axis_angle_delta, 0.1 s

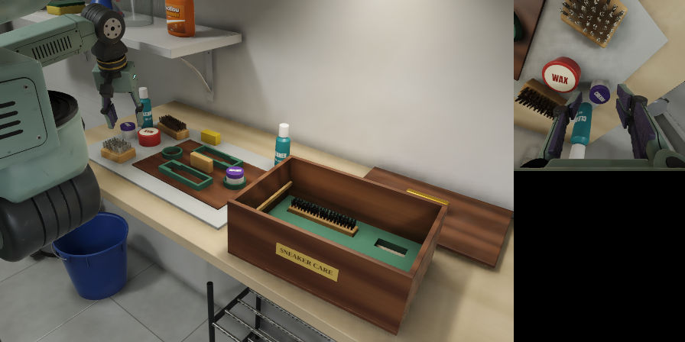R 628 405 60, 19 15 -97, -61 79 0, 57. Base. Camera 72 -437 462, 69 53 -49, 62 -79 3

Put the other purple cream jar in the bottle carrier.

position: 0.3 0.2 -1.2; rotation: 0.54 -0.77 0.33 0.2
base: 0.0 0.0 0.0
